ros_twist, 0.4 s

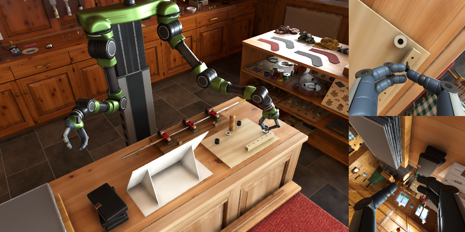R 434 -555 1147, 77 -32 -55, -9 80 -60, 41, tips 0 -30 145, 12 29 147, -12 29 147. L 738 452 941, 3 1 -100, 87 50 3, 0, tips 0 8 129, 12 -11 131, -12 -7 130. Base. Camera 1503 -664 1967, -69 43 -58, 56 83 -6

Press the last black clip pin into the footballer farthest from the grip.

right_twist: {linear: {x: -0.001, y: -0.001, z: 0.000}, angular: {x: 0.00, y: 0.00, z: 0.00}}
right_gripper: {position: 0.041}
right_thumb: {thumb_x: 0.000, thumb_y: 0.000, thumb_z: 0.000}
right_index: {index_x: 0.000, index_y: 0.000, index_z: 0.000}
right_middle: {middle_x: 0.000, middle_y: 0.000, middle_z: 0.000}
left_twist: {linear: {x: -0.142, y: -0.227, z: 0.026}, angular: {x: 0.04, y: -0.19, z: -0.17}}
left_gripper: {position: 0.000}
left_thumb: {thumb_x: 0.000, thumb_y: 0.000, thumb_z: 0.000}
left_index: {index_x: 0.000, index_y: 0.000, index_z: 0.000}
left_middle: {middle_x: 0.000, middle_y: 0.000, middle_z: 0.000}
cmd_vel: {linear: {x: 0.000, y: 0.000}, angular: {z: 0.000}}
